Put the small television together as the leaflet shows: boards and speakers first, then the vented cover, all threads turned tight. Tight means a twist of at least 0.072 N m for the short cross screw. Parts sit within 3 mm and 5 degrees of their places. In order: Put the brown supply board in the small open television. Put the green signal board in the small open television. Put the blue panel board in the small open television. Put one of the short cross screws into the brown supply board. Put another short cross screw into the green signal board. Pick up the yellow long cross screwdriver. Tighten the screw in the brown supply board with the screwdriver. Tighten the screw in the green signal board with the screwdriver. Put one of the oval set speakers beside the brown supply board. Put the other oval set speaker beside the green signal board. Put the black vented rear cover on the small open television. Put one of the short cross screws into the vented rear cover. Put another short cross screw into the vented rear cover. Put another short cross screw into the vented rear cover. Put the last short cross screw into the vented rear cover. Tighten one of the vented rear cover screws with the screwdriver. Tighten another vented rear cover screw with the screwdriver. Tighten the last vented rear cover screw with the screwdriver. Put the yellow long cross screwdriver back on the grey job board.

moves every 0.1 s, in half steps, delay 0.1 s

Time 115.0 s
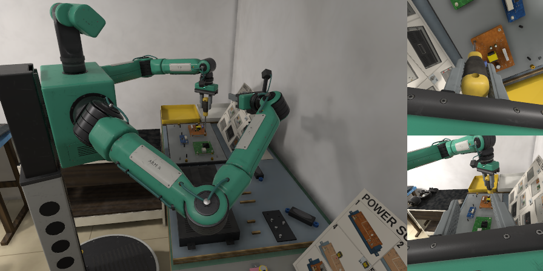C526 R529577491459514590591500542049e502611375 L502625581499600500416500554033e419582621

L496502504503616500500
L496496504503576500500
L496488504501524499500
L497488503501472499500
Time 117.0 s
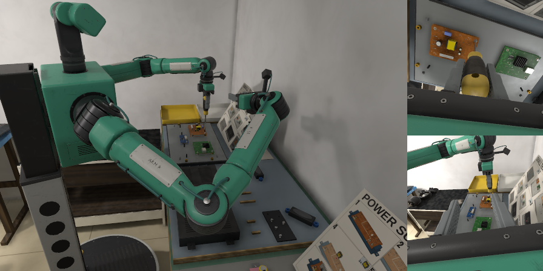C526 R530578491459514590591500542049e501610375 L503624582500600499539499408033e419582621

L494498500500376500500
L494498500500376500500e503496500
L494498500500376500500
L494498500500376500500
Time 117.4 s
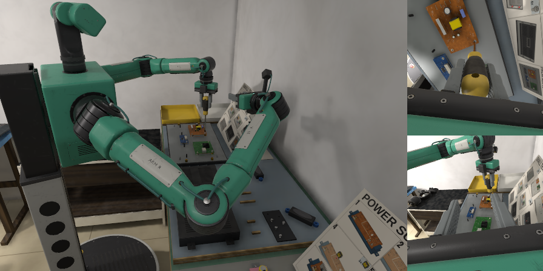C526 R530578491459515590591500542049e501610375 L502624583501600500596499473033e418582621

L496498499500382500500
L497498500500424500500
hold
hold
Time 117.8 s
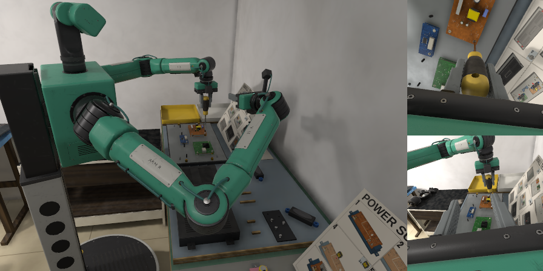C526 R530578491459515590591500542049e501610375 L502624582501600501592499538033e418582621

L494498500499500499500
hold
hold
L499504501
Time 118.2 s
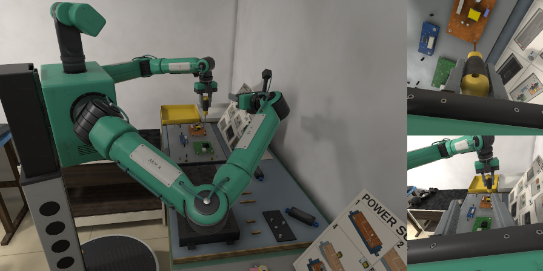C526 R530577491459515590591500542049e501610375 L502624582501600500592499539033e418582622

L499512501500506500500
L499510501500532500500
L499504501500564500500
L499502501500596500500
